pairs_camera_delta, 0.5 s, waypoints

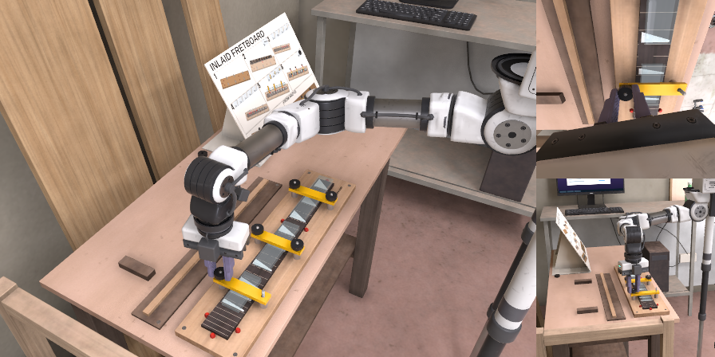R -91 178 895, 2 79 62, 96 17 -24, 23. Base. Camera 753, -2 -79 -62

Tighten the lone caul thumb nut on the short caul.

position x=+0 y=+1 z=+1 rotation rx=-0.8 ry=-37.6 rz=-29.7 grip=+15 | base forward=+0 left=+0 turn_left=+0.0
